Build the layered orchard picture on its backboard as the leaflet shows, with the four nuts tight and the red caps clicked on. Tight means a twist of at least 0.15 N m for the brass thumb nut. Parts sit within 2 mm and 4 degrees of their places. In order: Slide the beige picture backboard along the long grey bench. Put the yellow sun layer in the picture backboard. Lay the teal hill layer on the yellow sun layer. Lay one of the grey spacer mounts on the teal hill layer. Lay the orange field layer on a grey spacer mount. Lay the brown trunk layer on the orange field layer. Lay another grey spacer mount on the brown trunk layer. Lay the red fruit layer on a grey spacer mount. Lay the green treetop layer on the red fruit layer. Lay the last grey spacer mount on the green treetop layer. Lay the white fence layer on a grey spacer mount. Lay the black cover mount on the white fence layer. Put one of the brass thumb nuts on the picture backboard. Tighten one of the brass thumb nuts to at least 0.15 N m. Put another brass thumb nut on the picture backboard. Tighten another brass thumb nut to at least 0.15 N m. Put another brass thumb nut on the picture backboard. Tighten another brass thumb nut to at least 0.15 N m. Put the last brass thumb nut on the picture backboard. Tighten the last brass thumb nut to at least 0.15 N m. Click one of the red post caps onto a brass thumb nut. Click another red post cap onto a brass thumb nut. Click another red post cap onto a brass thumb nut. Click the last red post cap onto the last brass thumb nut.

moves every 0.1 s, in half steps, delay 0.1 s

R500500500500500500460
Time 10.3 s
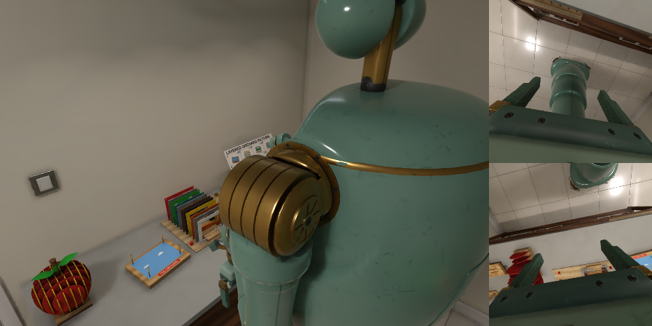C527 R529656495500600501432501427110e558621431 L491682405500600500568500573110e506629334

R506494501502494490460 L494490511502502500500
R513486507505486477460 L481476531508508500500
R518480510507478467464e488492510 L469462551513514499500
R520476512508474463500e468486497 L458450565516518499460
R518474512509474459500e467484493 L454440572518520502460
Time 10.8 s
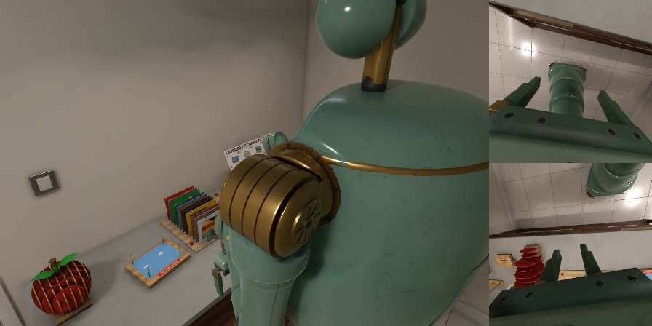C527 R533652497522597507445518418034e555619432 L485674416500600509575494566095e501628340

R520474510509474457500 L455434570518520502460
R522472513509472457500 L457430567518520502460
R522472513509472459500 L458426565518520502463
R519470514509474459500 L461422561516522501500
R518470514509474457500e502504498 L462420555516522501500
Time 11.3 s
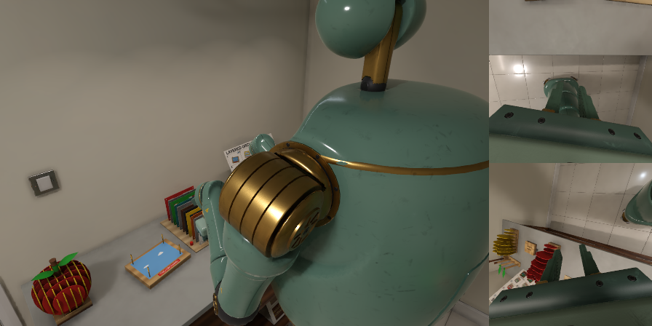C527 R538645500551583523476540411034e551617430 L474657432502597524585486550028e493624351

R518470514509474457500e511508498 L463416549516520503500
R518470514509474459500 L466412546513520505500
R517468516509472459500 L469408542513520505500
R517468516509472459500 L472406537513520505500
R516468513509474459500 L473404533511520504500
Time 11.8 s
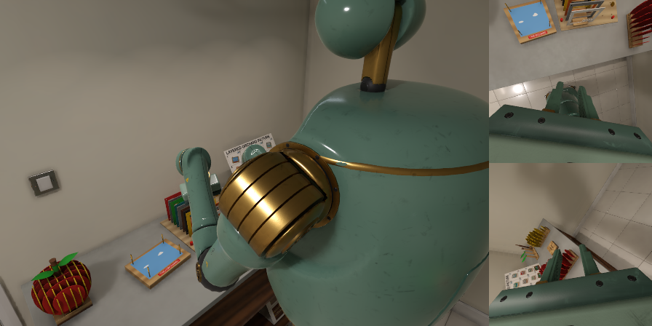C527 R543636505571552547521549415034e555620429 L464630446505593537595484527028e482613366

R514468513509474459500 L473402529511520504500
R511468515509474459500 L477402524511520504500e459452532
R511468515509474459500 L480400518511518506500e442446523
R511468515509472459500 L483398513509516506500e439442518
R511466515509472459500 L486396509509516504500e434438511
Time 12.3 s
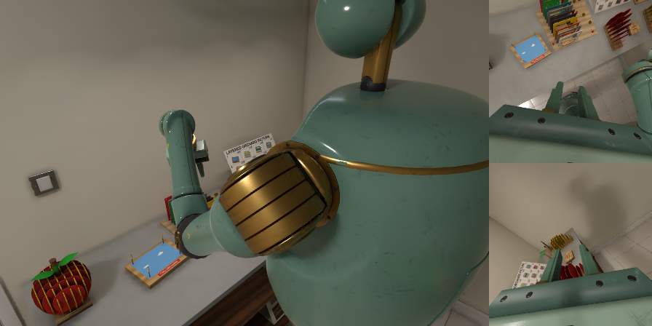C527 R545628509571521567555541427034e562623427 L458605452507589544599487510028e472603373

R509466514511474459500 L491396506509518504500e428430503
R507468514511474459500 L492396500509518504500e431424498
R505468513509472459500 L495396497509516504500e438422493
R506468511509472459500 L499400494509514504500
R506474509508476463500 L502418492507512504500
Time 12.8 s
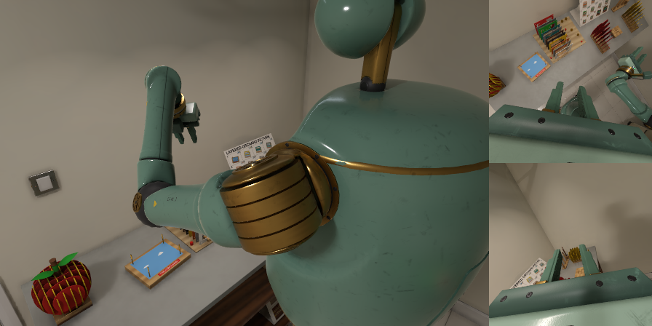C527 R547619513554490584584518449034e578627429 L455576453510586550599492493028e454583374

R504478509507482469500 L501440494505508503500
R503486507506488481500 L498466498504506501500
hold
L500500500500500500500
R500498498500500500500
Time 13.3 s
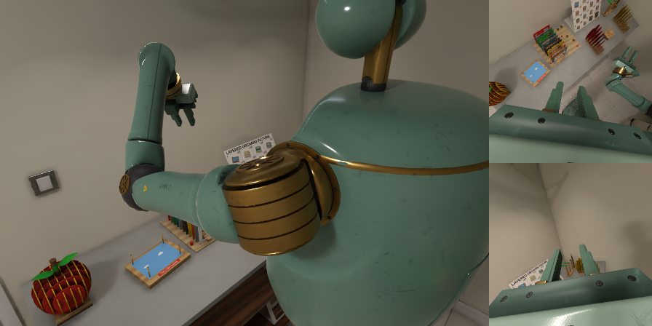C527 R548615514540476589592503460034e590627431 L455566452512584553599494487028e449573374

hold
L502498498
hold
hold
R504496503503502496500
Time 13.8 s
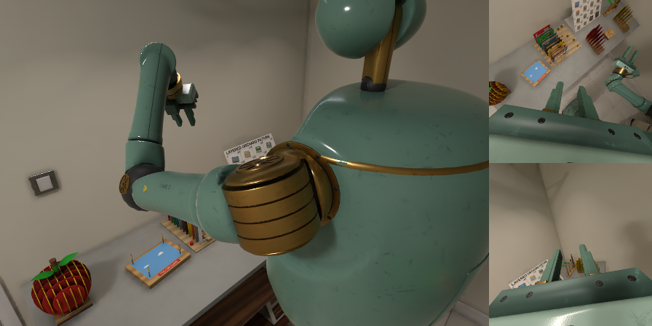C527 R548615514540476589592503460034e590627431 L456565452512584553599494487028e449573374

R513488507506502491500
R526478512510504484500
R536466514516506473500
R543454517522508464500
R547440520526510454500
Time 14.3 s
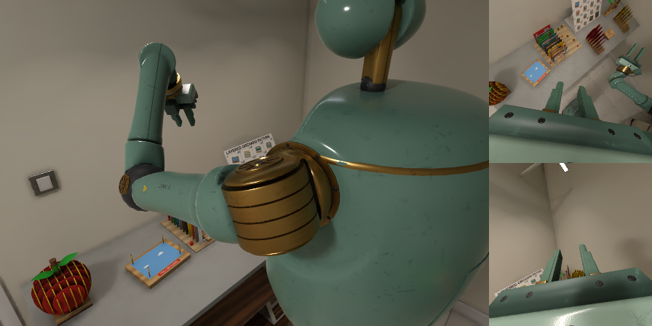C527 R554609517538461584589492456034e595626433 L456565452512584553599494487028e449573374

R549428519531514447500e564478538
R546422514537516438500e571470543
R539418508541518431500e575462542
R531416500544522426500e579452543
R518420492550526418500e580440545
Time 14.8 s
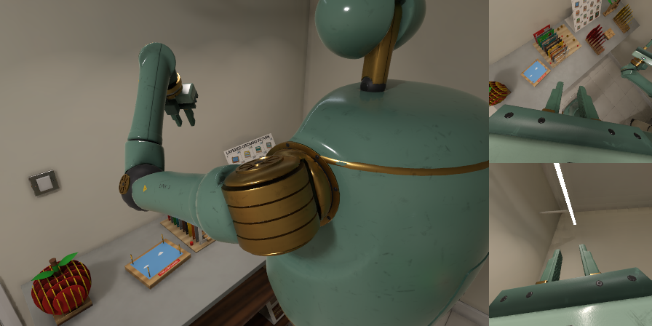C527 R566589521514420559568464436034e612619444 L456565452512584553599494487028e449573374

R505428487557526416500e580430547
R492438482563526413500e575418551
R478454477569524412500e569406551
R468470475576522412500e558394553
R462488476583516415500e547384551
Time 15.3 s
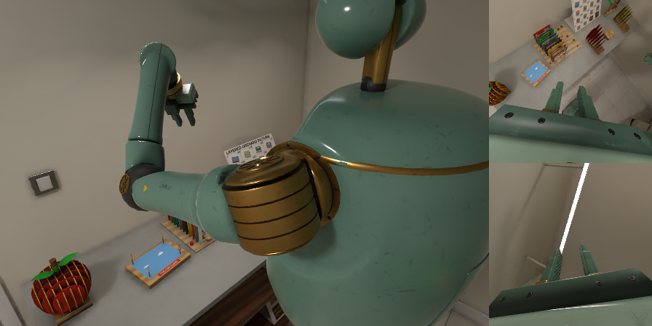C527 R563572516442419504515485402034e637592459 L456565452512584553599494487028e449573374

R462506478589510417500e530380553
R466522485591502419500e516376548
R473532492592494423500e498374551
R482540500592484429500e480376547
R488542510592476433500e466378544
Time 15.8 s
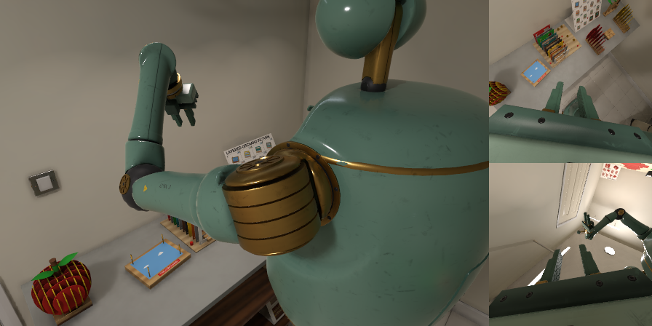C527 R556580513408496462530555422034e639559473 L456565452512584553599494487028e449573374

R495538522589470437500e453388539
R500534531584462440500e440396532
R500526537579456443500e428404530
R497516542572454448500e424416523
R495508544563454452500e423430517
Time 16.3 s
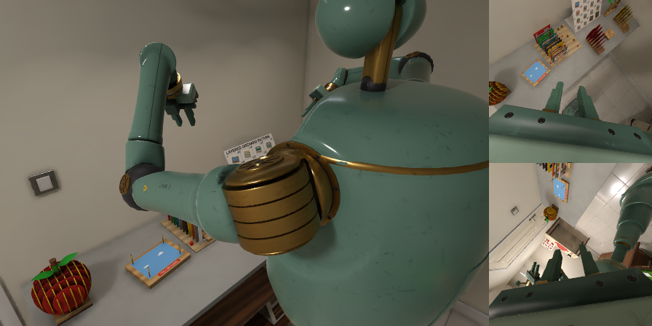C527 R555587521438568460577563488034e626535481 L456565452512584553599494487028e449573374

R491500545556454457500e422442512
R487494542549454461500e425454509
R482488539544458466500e432462504
R478486534537462471500e438468501
R480486526530466476500e447476501
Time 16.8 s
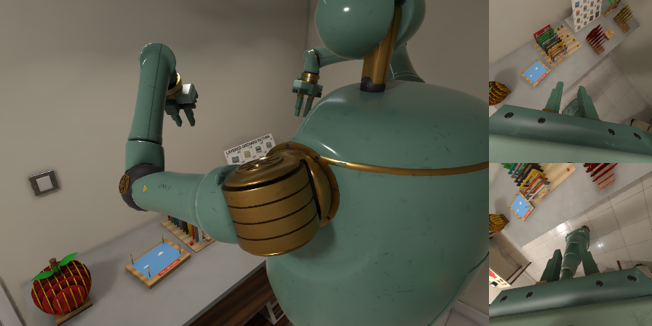C527 R551586533486598487584519551034e602519484 L456565452512584553599494487028e449573374

R479488520523472480500e456482497
R485490515517480485500e465488499
R489492512512486490500
R495496505
R498498500502498498500
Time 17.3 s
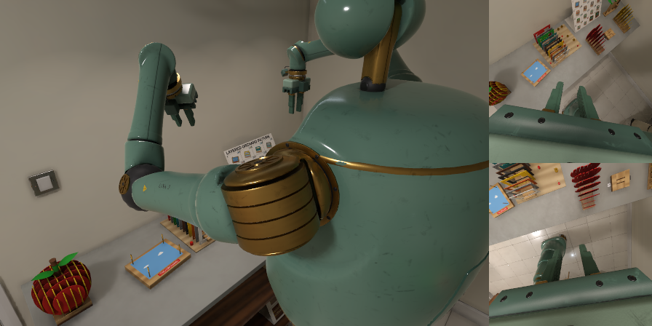C527 R547584537500600500575500566034e593516484 L456565452512584553599494487028e449573374

hold
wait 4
R502498498
hold
hold
hold
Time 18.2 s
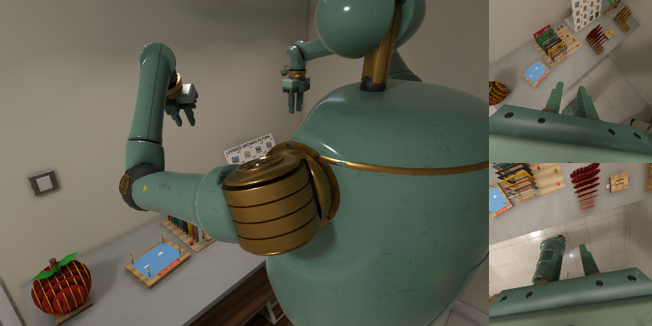C527 R547584537500600500575500567034e593516483 L456565452512584553599494487028e449573374

B501498503
B503495511
B505491522
B508486532
B510481542
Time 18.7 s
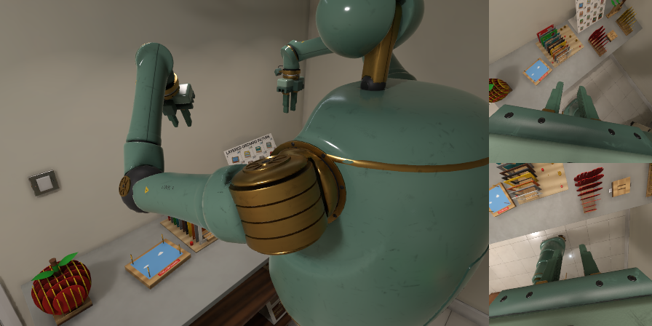C527 R539583540500600500571500570034e590516487 L453565450509584553600494492028e449573373

B513478550
B515475558
B517471565
B518469570
B519468574
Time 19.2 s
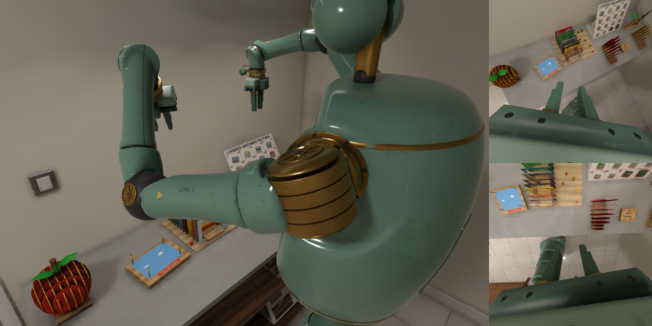C527 R505584549500600500554500584034e567516507 L439565443497584554599494514028e452573367

B521467577
B521466578
B521466578
B520467576
B519468573
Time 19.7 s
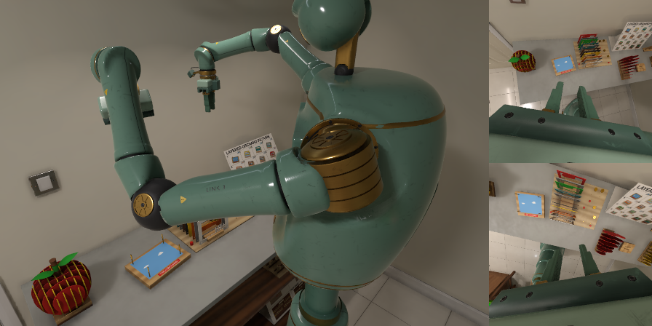C527 R451584548500600500525500597034e520516529 L423565427480584550589494545028e461573358

B518470569
B517472563
B515475556
B512479548
B509483539
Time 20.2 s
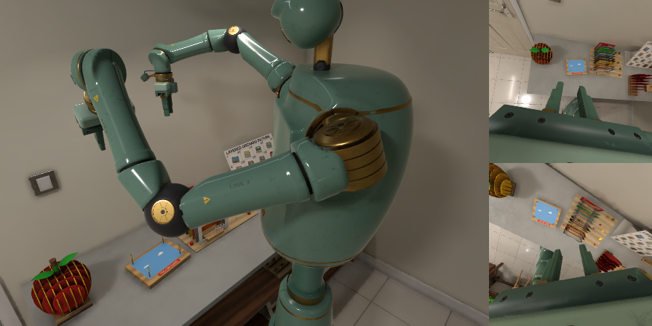C527 R417584538500600500503500600034e491516534 L415566414470584545578494563028e467573355

B507487529
B505491519
B502496509
hold
hold
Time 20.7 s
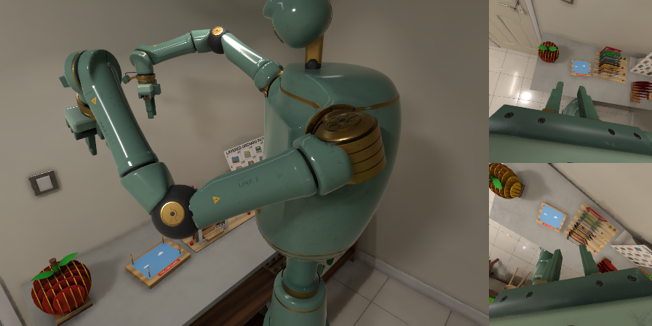C527 R405584533500600500495500600034e476516534 L413566408467584542572494569028e470573353

hold
R502502500 L502502500
R500508500e499504496 L500508500e499498484
R500516500e497510493 L500514500e500496471
R500520500e499518494 L500520498e500502471
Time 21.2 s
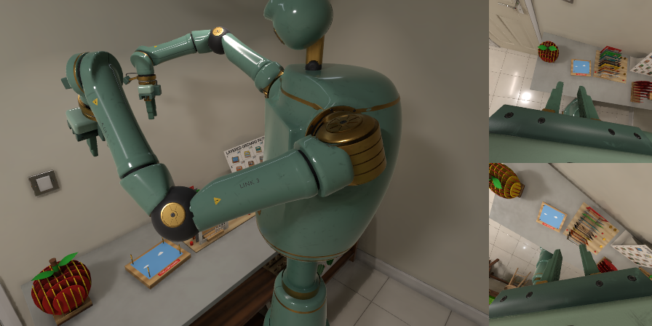C527 R405586533500600500495500600034e476517534 L414567408467584542572494569028e470573350

R500524498e499522496 L500526498e501510476
R502532500e499528496 L502532498e500518480
R502538500e499534496 L502538500e502524480
R502546500e498540498 L500544500e502530482
R500550500e496542497 L500550498e502534482
